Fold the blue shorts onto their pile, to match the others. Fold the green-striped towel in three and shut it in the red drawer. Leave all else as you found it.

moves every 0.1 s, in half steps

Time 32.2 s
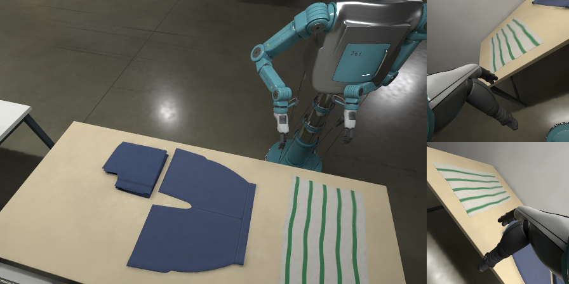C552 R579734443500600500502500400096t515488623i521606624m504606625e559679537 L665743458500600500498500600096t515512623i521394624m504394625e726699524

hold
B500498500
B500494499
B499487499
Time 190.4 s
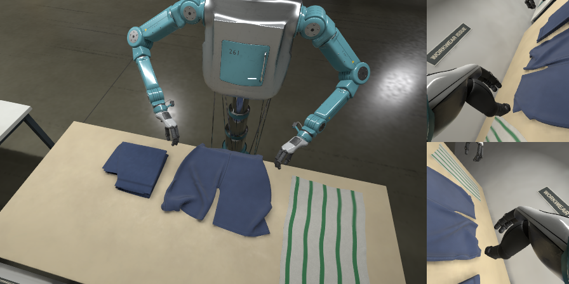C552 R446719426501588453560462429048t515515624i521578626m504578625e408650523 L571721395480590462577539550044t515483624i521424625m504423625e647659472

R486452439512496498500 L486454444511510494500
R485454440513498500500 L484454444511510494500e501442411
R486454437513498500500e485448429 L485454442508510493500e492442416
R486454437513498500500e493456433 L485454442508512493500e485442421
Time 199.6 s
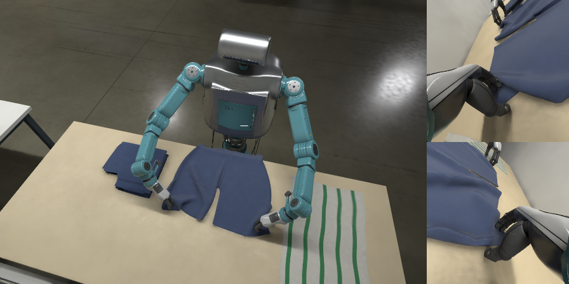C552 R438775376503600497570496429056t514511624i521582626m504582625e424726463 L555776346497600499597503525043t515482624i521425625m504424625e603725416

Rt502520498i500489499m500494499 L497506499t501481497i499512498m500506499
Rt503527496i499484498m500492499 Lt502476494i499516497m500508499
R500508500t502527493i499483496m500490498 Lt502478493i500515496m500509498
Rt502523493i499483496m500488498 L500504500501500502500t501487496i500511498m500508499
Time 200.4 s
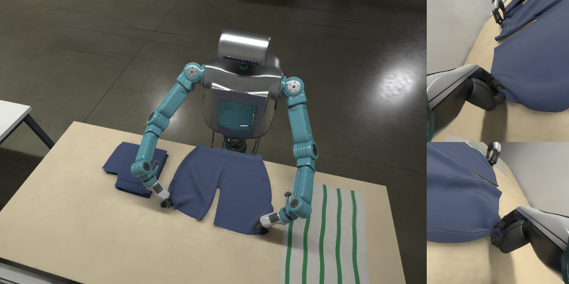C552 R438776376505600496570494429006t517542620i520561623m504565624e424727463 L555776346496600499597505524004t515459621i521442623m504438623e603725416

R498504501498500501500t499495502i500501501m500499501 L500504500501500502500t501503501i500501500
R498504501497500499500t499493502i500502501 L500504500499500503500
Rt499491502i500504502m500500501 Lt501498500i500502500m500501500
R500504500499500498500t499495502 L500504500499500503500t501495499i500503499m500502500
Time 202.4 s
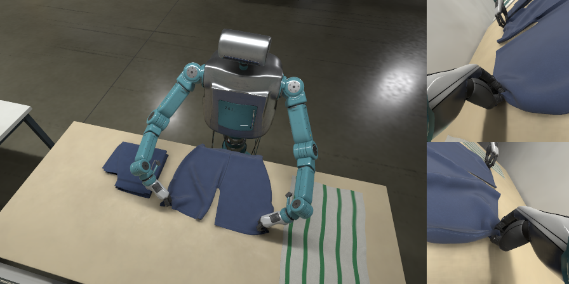C552 R438776376508599493569489429000t516543622i521558624m504556623e424728465 L554776345490599497597510524000t512457622i522446624m505444624e603726417

Li499518492m500510496
Rm501493497 Lt506475488
Li494514493
Li496515492
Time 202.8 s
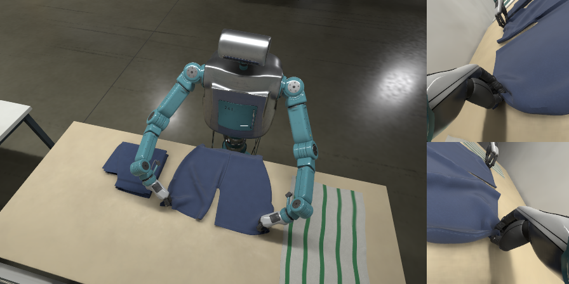C552 R438776376508599492569489429000t516543622i521558624m504556624e424728465 L554776346490599497597510524000t510456622i521448624m504443625e603726417

R498500501 L502504499i499517492
R496494499 L504496494m501511495
R491484497 L508486491t510474488
R485474494i499481492 L508476487
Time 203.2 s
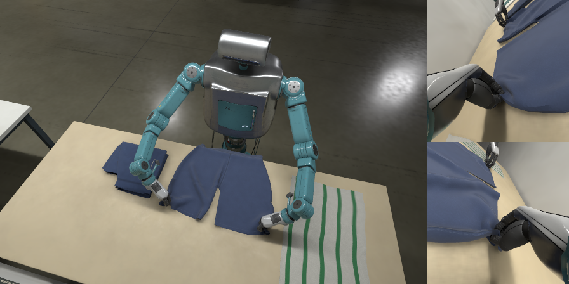C552 R437775376508599493569489429000t516543622i521558624m504556623e423727465 L555775345490600498597510524000t508457622i519448624m504443625e603725416

R484472497 L510472486i500517491
R486476496 L511474488t510474487i500518491m500512494
R489480497t502525488i498481492 L509480489
R493488498 L504488492
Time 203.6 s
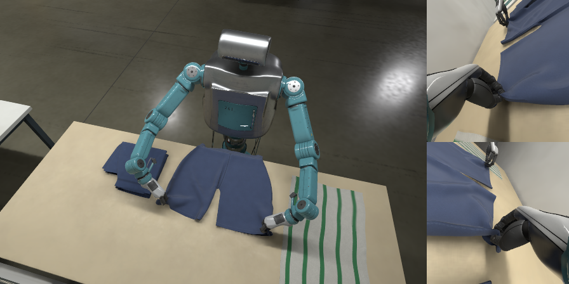C552 R434769375508599493569489429000t517543622i522558625m504555623e422725464 L557769342490599498597510524000t509456622i521449624m503443625e603722414

Rm500493497
Ri499480491
Rt503525487
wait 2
R502500499
hold
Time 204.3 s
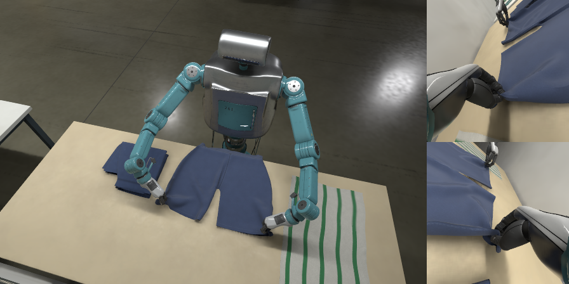C552 R434769375508599493569489429000t516543622i520558625m504555624e422724464 L557769342490600498597510524000t509456622i521449624m503443625e603721414

hold
hold
R496498499497500499500 L501500497499500503500
R491496497496498495500 L504498494499502504500
R485494494494498494500 L506498492500502506500
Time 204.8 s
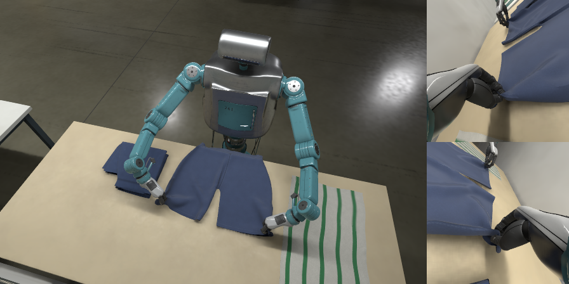C552 R433768375509599491569487429000t516543622i520558625m504555624e422724464 L557769341489599497597511523000t509456622i521449624m503443625e603721413

R483494493491498492500 L505498490498502507500
R481494494491496490500 L507500489498504507500
R479492492491496490500 L509498489499504509500
R478494490491496490500 L508496487499504509500
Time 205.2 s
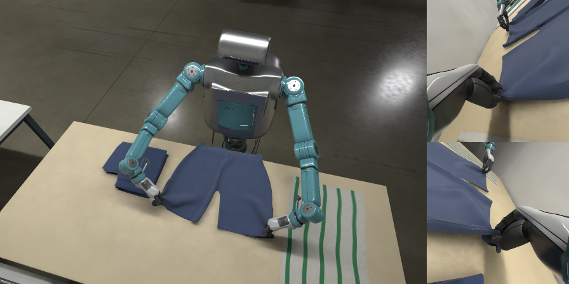C552 R430767374515598486570479432000t516543622i520558625m504555624e422723462 L558768339484599497596516521000t509456622i521449624m503443625e601718411

R480494492491496490500 L508498487497504509500
R482494491493496492500 L506498487496504508500
R481494494493496492500 L508498491498502507500
R485494494493498492500 L506498492499502504500
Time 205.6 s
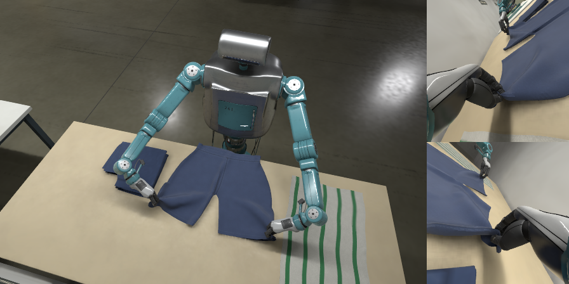C552 R425765371523595480570469436000t516543622i520558625m504555624e424720458 L560768337477597496595524518000t509456622i521449624m503443625e597712408

R488496495494498496500 L503498497499502503500e465442476
Le474460485
L501500502
R500500500500500500500
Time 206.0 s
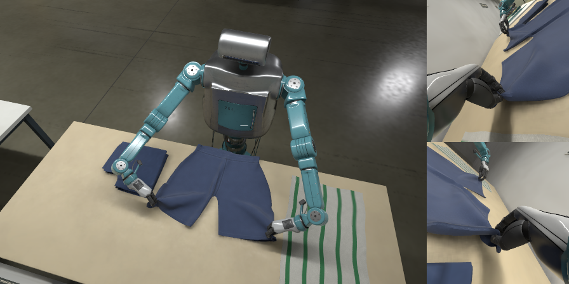C552 R424765371525594478570466437000t516543622i520558625m504555624e424717456 L560768336475597495595525517000t509456622i521449624m503443625e592704405

hold
hold
hold
hold
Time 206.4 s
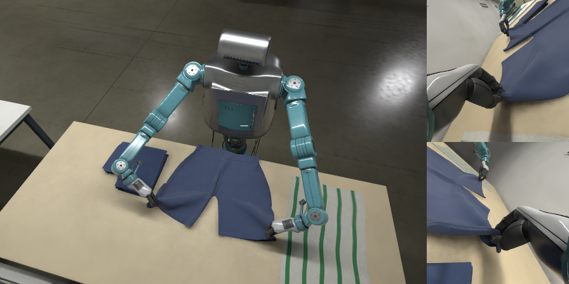C552 R424765371525594478570466437000t516543622i520558625m504555624e424717456 L560768336475597495595525517000t509456622i521449624m503443625e591704405

R503516501
R505530503
R505534503
R505528503
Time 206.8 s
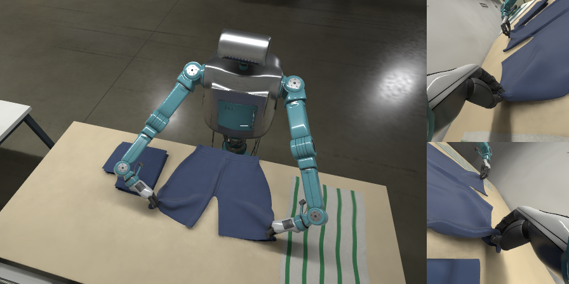C552 R425770371525594478570466437000t516543622i520558625m504555624e426718455 L560768336476597495595525517000t509456622i521449624m503443625e591704405

R503516501t502515493i500487495m501498499
Rt500497500i501500499m500507501
Rt499483502i501510501m500513502
Rt499481502i501511500m500513501
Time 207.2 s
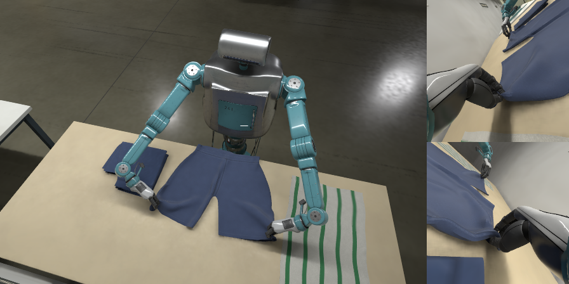C552 R425772371525594478570466437008t516538623i520561625m504562625e427718454 L560768336476597495595525517000t509456622i521449624m503443625e591704405

Rt499483502i501510501
Rt500493500i500504500m500503500
Rt500499500i500501500
Ri500499500
hold
Rt500497500i500503500m500503500
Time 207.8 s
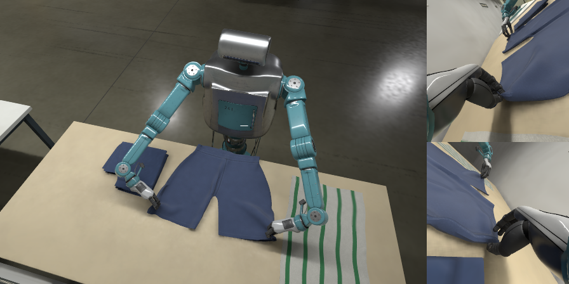C552 R425772371525594478570466437031t515524624i521569625m504570625e427718454 L560768336476597495595525517000t509456622i521449624m503443625e591704405

R492492502t500495500i500505500m500505500
R483482506m500504500
R475470508
R474460511
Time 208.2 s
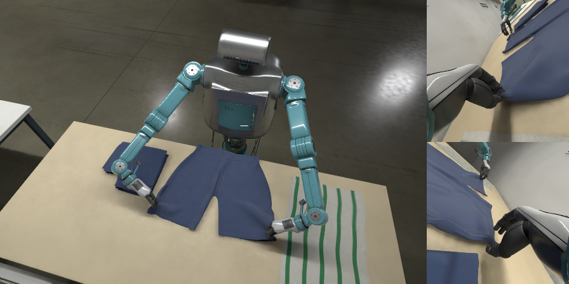C552 R421767372525594478570466437040t515520624i521574625m504574625e425717455 L560768336476597495595525517000t509456622i521449624m503443625e591704405

R478446516
R485440520
R494458515
hold
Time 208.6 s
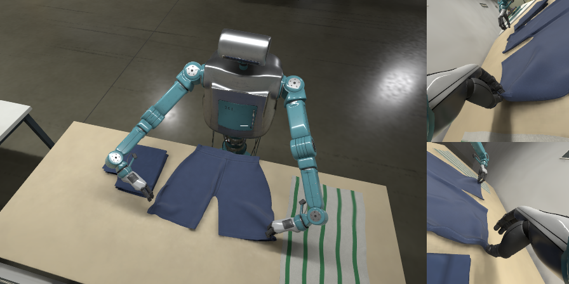C552 R419757376525594478570466437040t515519624i521574625m504574625e419718461 L560767336475597495595525517000t509456622i521449624m503443625e591704405

hold
hold
R508494510501496502500t500498500i500502500m500502500
R517488520504492505500t500492500i500508500m500508500
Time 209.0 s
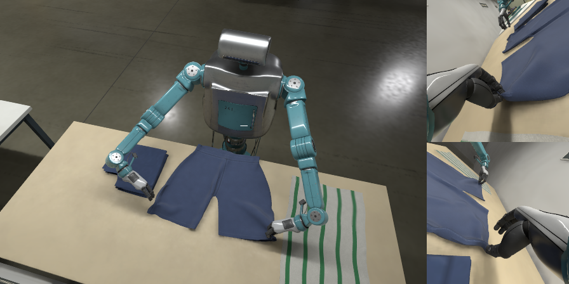C552 R420757377525595479572467438042t515518624i521575625m504575625e419718462 L560768336476597495595525517000t509456622i521449624m503443625e591704405

R524484528504490507500t500487500i500513500m500513500
R526482529504490507500t500483500i500516500m500516500
R532484534504490505500t500482500i500516500m500517500e480508534
R535484535504488505500t501484500i500514500m500517500
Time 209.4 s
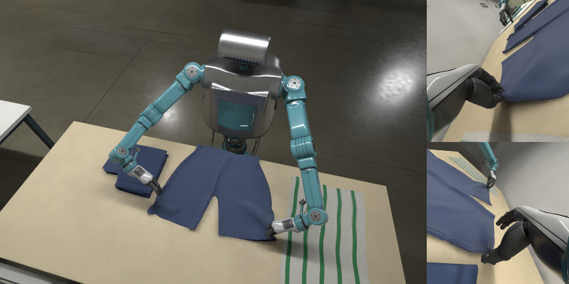C552 R426753383521596483577473443083t515498625i521596626m504596626e416721469 L560768336475597495595525517000t509456622i521449624m503443625e591703405

R536486539504488505500t500487498i500510499m500514499
R538488540504490507500i500508498
R543492543504490507500t500496499i500505499m500503500
R547496546504490505500
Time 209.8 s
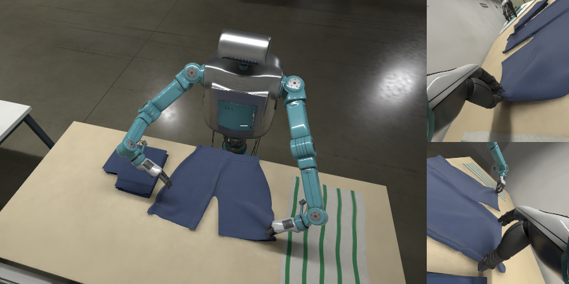C552 R434751392517598487583479448096t515488623i521606624m504606625e413723476 L560768336475597495595525517000t509456622i521449624m503443625e591703405

R551500546504490505500
R553500548504488505500
R558502548504488507500
R560502548504490507500
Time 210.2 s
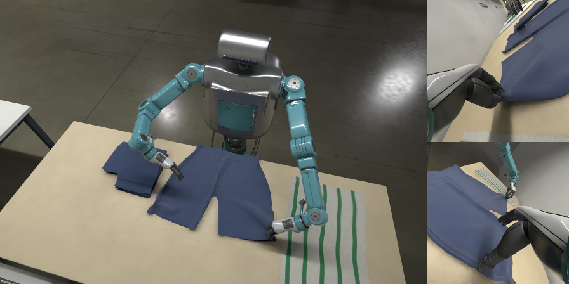C552 R446751403512599491588485454096t515488623i521606624m504606625e411724483 L560768336475597495595525517000t509456622i521449624m503443625e591703405

R560502550504490505500
R563502551506490504500
R563504551506490504500
R562504549504488507500
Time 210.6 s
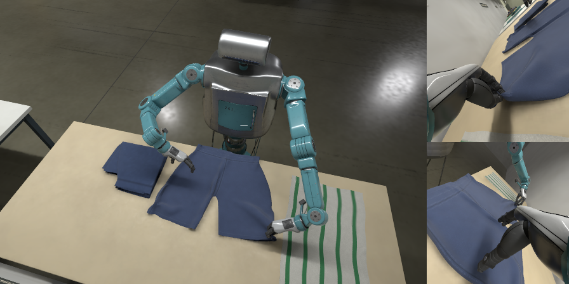C552 R457752412509599494591489459096t515488623i521606624m504606625e410726487 L560768336475597495595525517000t509456622i521449624m503443625e591703405

R562504549504488507500
R562504549504490505500
R559506546504490505500
R557508545504490507500
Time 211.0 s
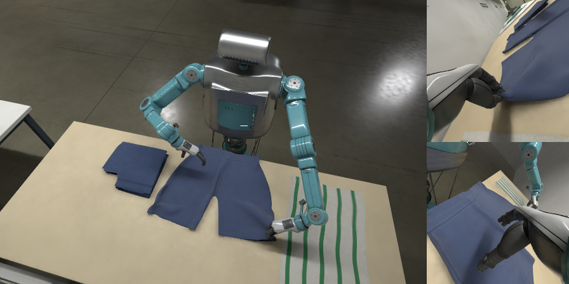C552 R470753423504600497594495466096t515488623i521606624m504606625e411727488 L560768336476597495595525517000t509456622i521449624m503443625e591703405

R556510543504490507500
R554514543504490505500
R554524543503494503500
R552532544
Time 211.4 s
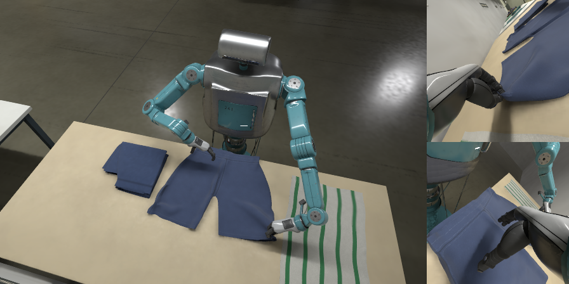C552 R483757433500600500596500472096t515488623i521606624m504606625e414731487 L560768336476597495595525517000t509456622i521449624m503443625e591703405

R547538540
R540542533
R531542525
R523540518
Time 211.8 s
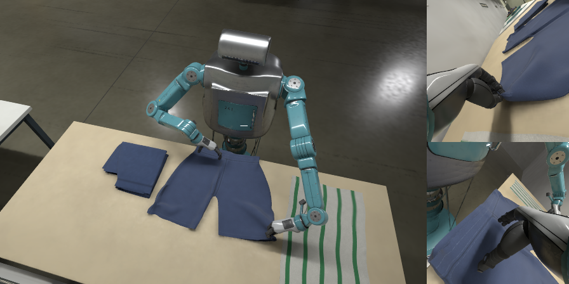C552 R490765439500600500596500472096t515488623i521606624m504606625e417736491 L560768336476597495595525517000t509456622i521449624m503443625e591703405

R512540511
R508540506
R505538503
R503534501
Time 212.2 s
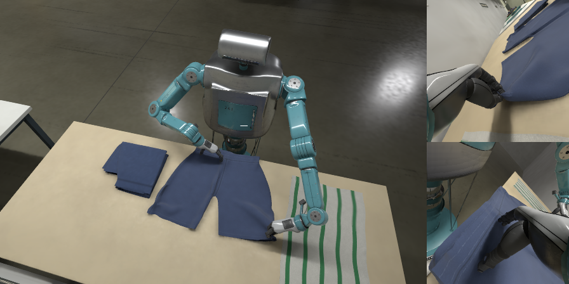C552 R492774441500600500596500472096t515488623i521606624m504606625e419738494 L560768336476597495595525517000t509456622i521449624m503443625e591703405

R501522502
hold
R498504501
Rm501500500
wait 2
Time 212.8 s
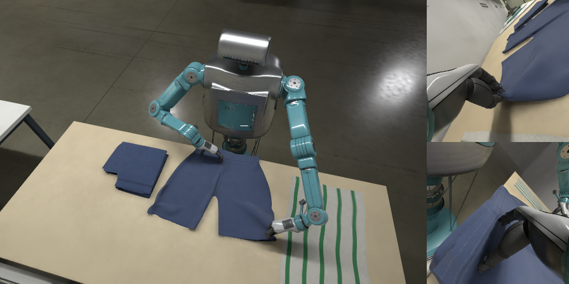C552 R492776441501600500596499472096t515488623i521606624m504606625e419739495 L560768336476597495595525517000t509456622i521449624m503443625e591703405

R502504506 L502500499e532546515
R501504510 L502500506e554578531
R503502516 L505502515e550572532
R504502520 L502500518e535548524
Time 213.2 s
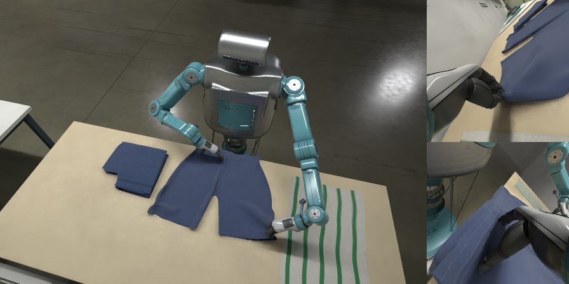C552 R493776442501600500596499472096t515487623i521606624m504607625e419739496 L561768337476597495595525517000t509456622i521449624m503443625e599715410

R505504522m501499501 L499500517e525534519
R505504522 L501502516501500502500e521530518
R503502522 L504502518
R504502524m502498501 L504502518
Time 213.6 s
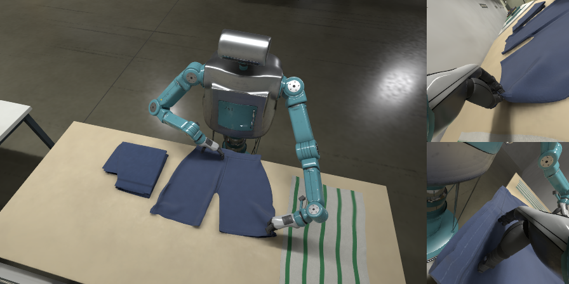C552 R494776446501600499596499472096t515487623i521606624m504608625e419739499 L561768341476597496595525517000t509456622i521449624m503443625e604722414

R503504522t501501500 L502500518
R502504520 L501500516
R502504518 L502502514
R502504514m501497500 L501502510
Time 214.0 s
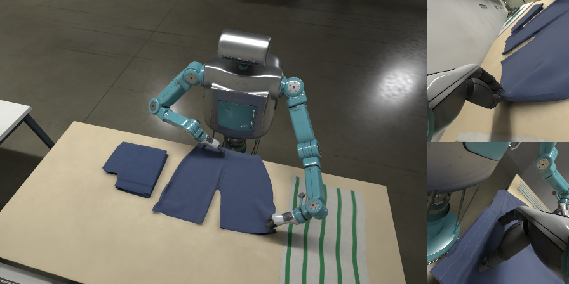C552 R495776450501600499596499472096t515488623i521606624m504608625e418739501 L561768345475597495595525517000t509456622i521449624m503443625e607725417

R501504508 L500500506
Rm501497501
Rm501497501 L500500500
hold
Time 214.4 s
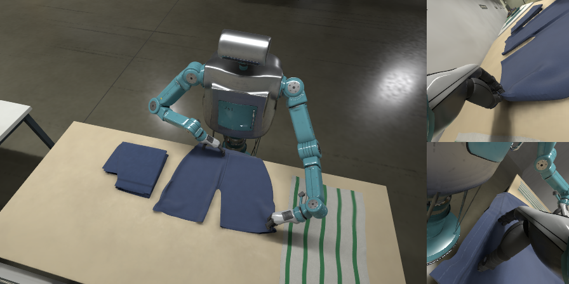C552 R495776451501600499596499472096t515488623i521606624m504607625e418739502 L561768346475597496595525517000t509456622i521449624m503443625e608726418

Rt500501500
hold
Rt501502500
hold
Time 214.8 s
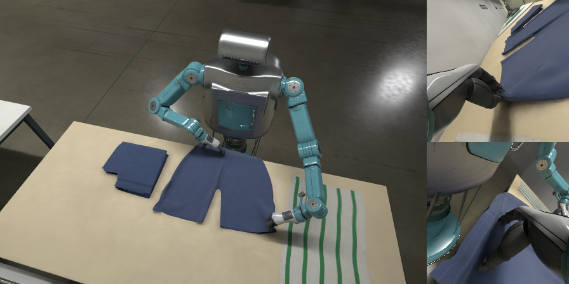C552 R495776451501600500596499472096t516489623i521606624m504607625e418739502 L561768346475597496595525517000t509456622i521449624m503443625e608726418

Rt501503500
Rm501496501
Rt500502500
hold
